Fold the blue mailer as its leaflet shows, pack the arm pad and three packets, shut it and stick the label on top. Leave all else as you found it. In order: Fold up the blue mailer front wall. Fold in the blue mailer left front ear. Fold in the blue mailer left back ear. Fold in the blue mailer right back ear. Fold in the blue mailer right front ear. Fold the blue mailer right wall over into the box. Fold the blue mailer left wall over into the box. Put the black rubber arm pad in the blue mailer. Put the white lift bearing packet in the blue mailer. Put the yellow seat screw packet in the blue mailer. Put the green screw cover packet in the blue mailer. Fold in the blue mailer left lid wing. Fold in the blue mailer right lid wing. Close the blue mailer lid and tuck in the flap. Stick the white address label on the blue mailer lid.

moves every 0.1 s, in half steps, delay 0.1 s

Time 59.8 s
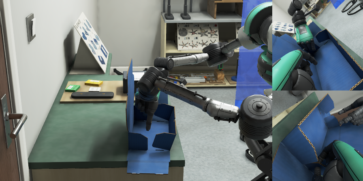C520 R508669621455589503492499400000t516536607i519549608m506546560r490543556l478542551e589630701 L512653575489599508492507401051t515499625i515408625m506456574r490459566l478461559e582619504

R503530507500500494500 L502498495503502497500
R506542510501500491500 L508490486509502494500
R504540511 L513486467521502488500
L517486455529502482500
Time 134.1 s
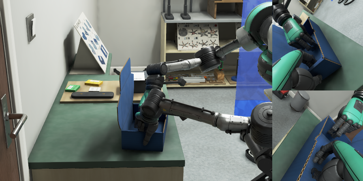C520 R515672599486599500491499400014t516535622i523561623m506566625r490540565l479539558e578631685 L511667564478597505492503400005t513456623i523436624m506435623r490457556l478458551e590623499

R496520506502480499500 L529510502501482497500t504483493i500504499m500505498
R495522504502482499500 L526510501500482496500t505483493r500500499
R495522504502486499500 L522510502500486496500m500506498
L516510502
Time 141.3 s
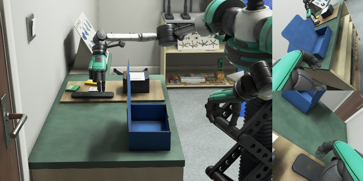C520 R463662684501600500499500400070t515504624i523589625m506589625r490540566l478539559e538616737 L565635530491599511561514422044t514483624i524423625m506424625r490460566l478461560e659581530

hold
hold
hold
R499514498
R499530496
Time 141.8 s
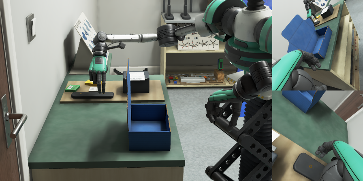C520 R463662684500600500499500400070t515504624i523589625m506589625r490540566l478539559e538616737 L565635530491599511561514422044t514483624i524423625m506424625r490460566l478461560e659581530

R501532497
R500526500
R500518500
R502510499
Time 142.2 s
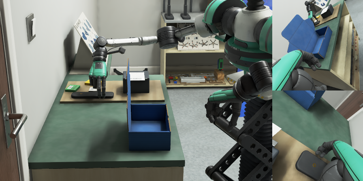C520 R463668684500600500499500400070t515504624i523589625m506589625r490540566l478539559e538619736 L565635530491599511561514422044t514483624i524423625m506424625r490460566l478461560e659581530

R500504500
hold
hold
Rt500504500i500496500m500497500
Rt500506500i500494500m500495500
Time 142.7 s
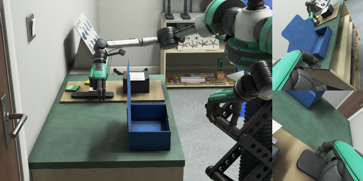C520 R463670683500600500499500400070t515504624i523589625m506589625r490540566l478539559e538619735 L565635530491599511561514422044t514483624i524423625m506424625r490460566l478461560e659581530

Rt500506500
Rt500505500i500495500m500495500
Rt500505500i500495500m500495500
Ri500499500
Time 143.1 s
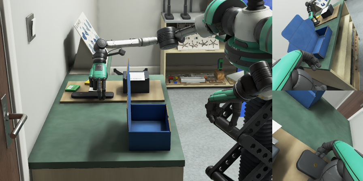C520 R463670683500600500499500400059t515511624i523583625m506586625r490540566l478539559e538619735 L565635530491599511561514422044t514483624i524423625m506424625r490460566l478461560e659581530

Rt500504500m500495500
Rt500499500m500495500
Ri500501500
Rm500495500
hold
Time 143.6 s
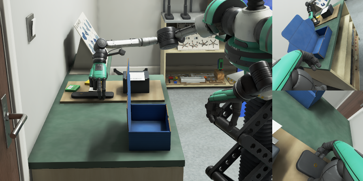C520 R463670683500600500499500400056t515512624i523583625m506583625r490540566l478539559e538619735 L565635530491599511561514422044t514483624i524423625m506424625r490460566l478461560e659581530

Rm500495500
Rt501507500i500496500m500497500
Rt501519498i500490500m500492499r500500497l500500498
Rt502530494i499485499m499486497
Rt502531493i499485498m499484496r500500497l501500497
R502498499t502531492i498482497m499482495r500500497
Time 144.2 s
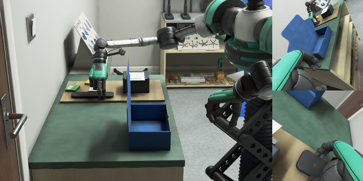C520 R463670683500600500499500400050t515516624i524581626m506581625r490540563l478539557e538619735 L565635530491599511561514422044t514483624i524423625m506424625r490460566l478461560e659581530

R504484499r500500497l501501498
R507460497501502502500m500483496r500500497l501501498
R512432493i499483497r500500497l500500498
R518418491500504500500l500500498e504472526
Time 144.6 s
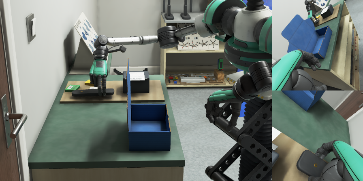C520 R465662683500600500498500400048t515516624i523580625m506580625r490540560l479540554e539617738 L565635530491599511561514422044t514483624i524423625m506424625r490460566l478461560e659581530

R518418491r500501497l500500498
R515432494
R509460496t503531492l500501498
hold
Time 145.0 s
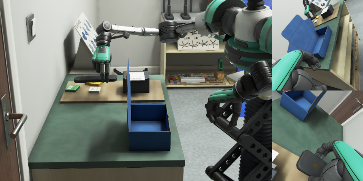C520 R468648682500600501497501400048t515516624i524579625m507580625r491541557l479540552e539613742 L565635530491599511561514422044t514483624i524423625m506424625r490460566l478461560e659581530

Rr499501499
hold
R504496499
R526486485500502500500
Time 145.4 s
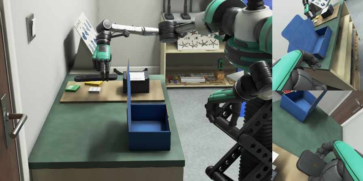C520 R468648681500600500497500400048t515516624i524579625m507580625r490542556l478541551e539613742 L565635530491599511561514422044t514483624i524423625m506424625r490460566l478461560e659581530

R551478471500506500500
R574474458501520502500
R589478448500538500500
R593486446498554501500
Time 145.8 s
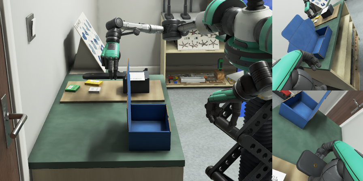C520 R483643673500600501481501402048t515516624i524579625m507580625r490542556l478541551e546611751 L565635530491599511561514422044t514483624i524423625m506424625r490460566l478461560e659581530

R588494451498564501500
R584496450499568498500
R583498448499568498500
R580500441499568498500
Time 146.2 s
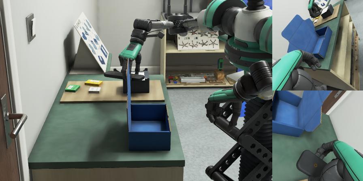C520 R502643663500600501436501423048t515516624i524579625m507580625r490542556l478541551e552607758 L565635530491599511561514422044t514483624i524423625m506424625r490460566l478461560e659581530

R571500429498564501500
R547498406498552501500e434568393
R524498385500540500500e425566358
R511502373502532499500e433552339
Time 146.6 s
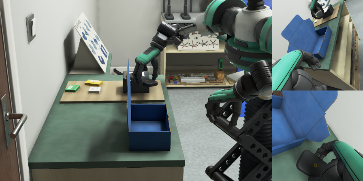C520 R513643647500600499413500451048t515516624i524579625m507580625r490542556l478541551e544617745 L565635530491599511561514422044t514483624i524423625m506424625r490460566l478461560e659581530

R508504372502530499500e450532339
R509502374500528500500
R509502376501528502500
R509502376501528502500
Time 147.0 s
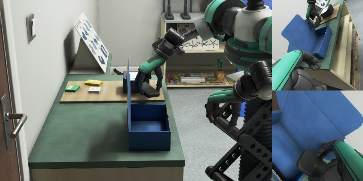C520 R515643620501600499404500472048t515516624i524579625m507580625r490542556l478541551e533625711 L565635530491599511561514422044t514483624i524423625m506424625r490460566l478461560e659581530

R509504374500528500500e495462362
R509506374500528500500e493428374
R504514385501526502500e509430380
R494548414500518500500e521464417
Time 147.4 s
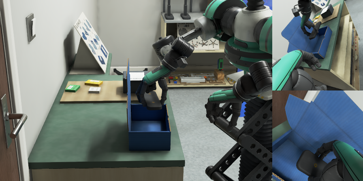C520 R517645592500600500400500493048t515516624i524579625m507580625r490542556l478541551e533618681 L565635530491599511561514422044t514483624i524423625m506424625r490460566l478461560e659581530

R486586448500510500500e516482453
R482600477498504501500e503484481
R485592495e500496496
R492570501e504510499
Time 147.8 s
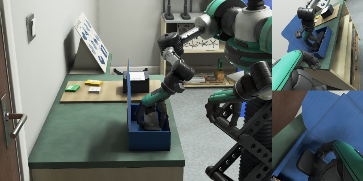C520 R515663582499600501400499500048t515516624i524579625m507580625r490542556l478541551e536611668 L565635530491599511561514422044t514483624i524423625m506424625r490460566l478461560e659581530

R499550503e506516500
R499526503e503510501
hold
hold
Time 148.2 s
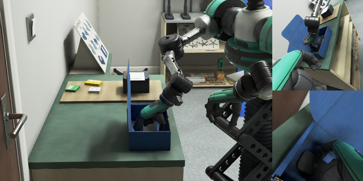C520 R514672582500600500400500500048t515516624i524579625m507580625r490542556l478541551e537614668 L565635530491599511561514422044t514483624i524423625m506424625r490460566l478461560e659581530

Rt501531492r500501499l500501500
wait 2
R500502500t500516497i499492499m500492498
R500504500t501500500i500500501m500499500r500499500l500499500
Rt500499500i500501500m500501500
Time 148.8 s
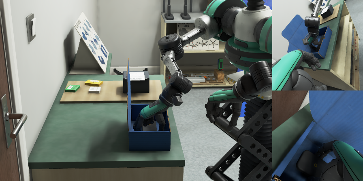C520 R514672582500600500400500500049t515516624i523579625m507580625r490543556l478542551e537614668 L565635530491599511561514422044t514483624i524423625m506424625r490460566l478461560e659581530

Rt500499500i500502500m500502500
Rt500499500i500502500m500502500
R501498502t500498500i500502500m500502500
R503472503t500492500i500507500m500507500r500499502l501499503
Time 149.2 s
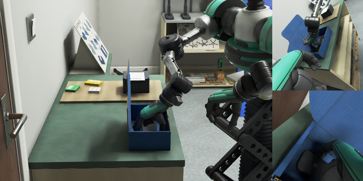C520 R514672582500600500400500500055t515512624i524583626m507583625r490542556l478541551e537614668 L565635530491599511561514422044t514483624i524423625m506424625r490460566l478461560e659581530

R504438505r500499506
R506404510t500496500i500503500m500504500r500499505l501498504
R507392523502496499500i500499500m500499500l501499504e475454523
R507414557502482499500t500501500i500498500r500501504l500500503e461462565
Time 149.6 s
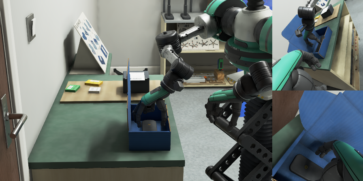C520 R515657584500600500400500500067t515506624i524588625m507588625r490540561l478540555e534610670 L565635530491599511561514422044t514483624i524423625m506424625r490460566l478461560e659581530

R505448595503470501500t500501500m500498500l500500503e456480612
R504476619503462501500e463492641
R502488626503458501500r500500502l500500502e478494652
R503494628504458500500e496492659
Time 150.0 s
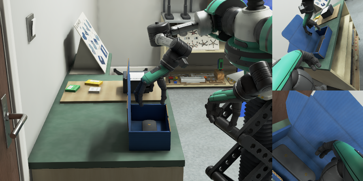C520 R516646605498600501403498476064t515507624i524586625m507586625r490541564l478539558e526604691 L565635530491599511561514422044t514483624i524423625m506424625r490460566l478461560e659581530

R505494627504458500500r500499501l501500501e516488661
R507496626504458500500r500499501e536484662
R505496627504458500500e556478665
R503496628504456500500e578474656
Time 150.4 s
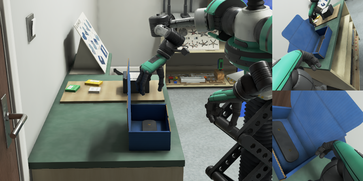C520 R516645635495600502417497444064t515507624i524586625m507586625r490540566l479539559e531600734 L565635530491599511561514422044t514483624i524423625m506424625r490460566l478461560e659581530

R495496624503456501500e599466648
R469498613502458499500
R439500601502458499500
R415502589503460501500
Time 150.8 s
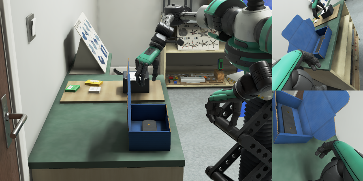C520 R509645660494600503440498420064t515507624i524586625m507586625r490540566l479539559e551594760 L565635530491599511561514422044t514483624i524423625m506424625r490460566l478461560e659581530

R403502581503462501500
R400502578503462501500
R400502578501462504500
R401504577501462504500
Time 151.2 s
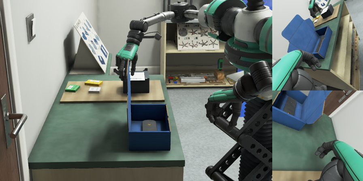C520 R490645675492600502461499408064t515507624i524586625m507586625r490540566l479539559e554593762 L565635530491599511561514422044t514483624i524423625m506424625r490460566l478461560e659581530

R403506575503462503500
R404512572503464503500
R405522570501468504500e449510451
R416544559501480502500e448518445
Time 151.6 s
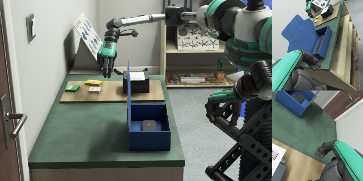C520 R469647690490600501488499401064t515507624i524586625m507586625r490540566l479539559e547596756 L565635530491599511561514422044t514483624i524423625m506424625r490460566l478461560e659581530

R430560547503492501500e457524446
R450562532503498501500
R464546523
R482526514
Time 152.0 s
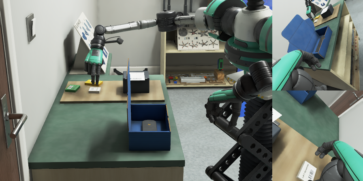C520 R454660699490600500495499400064t515507624i524586625m507586625r490540566l479539559e536601743 L565635530491599511561514422044t514483624i524423625m506424625r490460566l478461560e659581530

hold
hold
hold
R502516499500498500500
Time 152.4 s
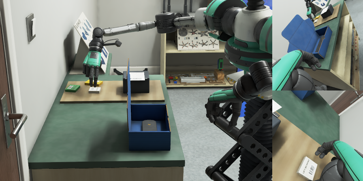C520 R453661700490599500495500400064t515507624i524586625m507586625r490540566l479539559e536601742 L565635530491599511561514422044t514483624i524423625m506424625r490460566l478461560e659581530

R503534497500496500500
R501536497
R500528500
R501522502
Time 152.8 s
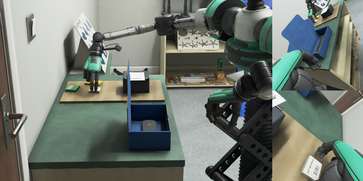C520 R453668699490599500496500400064t515507624i524586625m507586625r490540566l479539559e535604740 L565635530491599511561514422044t514483624i524423625m506424625r490460566l478461560e659581530

R500514500
R500506500
hold
hold
R500502500t500505500i500495500m500495500
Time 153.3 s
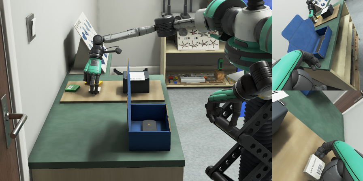C520 R453670699490599500496499400064t515507624i523586625m507586625r490540566l479539559e535605740 L565635530491599511561514422044t514483624i524423625m506424625r490460566l478461560e659581530

hold
Rm500495500
Rt500504500i500495500m500495500
Rt500504500m500495500
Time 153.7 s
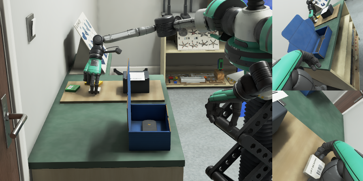C520 R453670699490599500496499400055t515512624i524584625m507580625r490540566l479539559e535605740 L565635530491599511561514422044t514483624i524423625m506424625r490460566l478461560e659581530

Rt500504500i500495500m500495500
Rt500504500m500495500
Rt500499500i500495500m499500500
hold
Ri500495500
hold
Rm501500500
Rt500504500i500498500m501498500
Rt501511499i500495500m500494499r500500498l500500498
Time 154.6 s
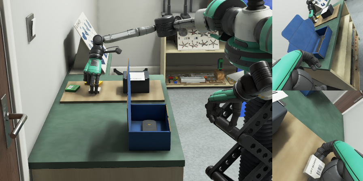C520 R453670699490599500496499400051t515513624i524582626m506578625r490540566l479539559e535605740 L565635530491599511561514422044t514483624i524423625m506424625r490460566l478461560e659581530

Rt501517497i499492499m500491498r500500497
Rt501517497i499491499l500500497
R501486502t500516497i499490499m500488497r500500497
R501454502m500487497r500500497l501501498
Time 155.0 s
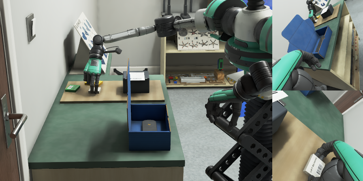C520 R453670699490599500496499400045t516518624i523579625m506578626r490540564l479539557e535605740 L565635530491599511561514422044t514483624i524423625m506424625r490460566l478461560e659581530

R506420493t500516497r500500497l501501498
R519398484i500494499r500500497l501501498e516458535
R546414465e526462546
R576454442r500501497l500500498e539480551
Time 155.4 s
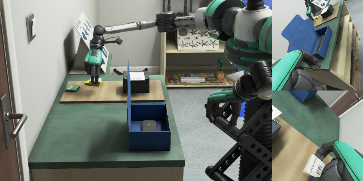C520 R456652697489599500496500400045t516517624i523577625m506576626r490540560l479540554e539597748 L565635530491599511561514422044t514483624i524423625m506424625r490460566l478461560e659581530

R594484427500502500500e540488547
R599494423t499517497l500500498e537488539
R600498422
R600498422r499501499l500501499
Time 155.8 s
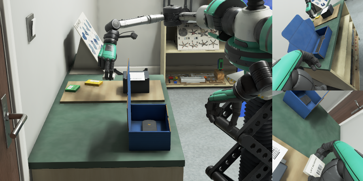C520 R477649682489599501495501400045t515517624i524577625m507576626r490541558l479540552e547595757 L565635530491599511561514422044t514483624i524423625m506424625r490460566l478461560e659581530

R600498422499502498500
R600498422
R598498421r500501499l500501499
R595498420
